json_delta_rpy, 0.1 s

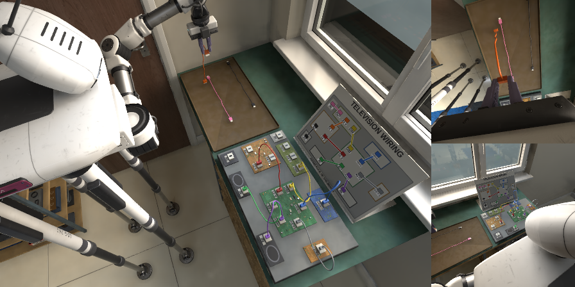R 599 314 315, 0 -4 -100, 100 -1 0, 20. Base. Camera 377 -591 1006, 11 54 -83, 93 -36 -11

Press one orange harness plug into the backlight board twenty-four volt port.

{"arm": {"position": {"x": -0.7, "y": 6.1, "z": 5.8}, "rotation": {"roll": 1.0, "pitch": -0.2, "yaw": -0.1}, "grip": 0.00}}
